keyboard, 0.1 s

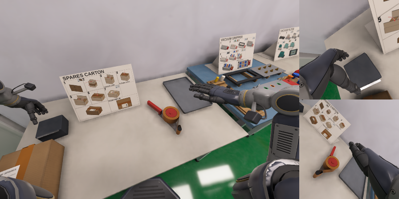R 249 367 302, -16 97 20, -60 -26 76, 30, tips 55 104 74, 27 143 97, 5 153 102, -17 145 98, -40 123 85. L -588 484 323, 18 92 -34, 42 -39 -82, 96, tips 15 12 123, 21 -105 124, 4 -106 126, -12 -107 122, -28 -104 102. Base. Head -3 47. Camera 1381, 0 73 68, 100 0 0

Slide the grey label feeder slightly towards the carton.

R> x1 L> f14
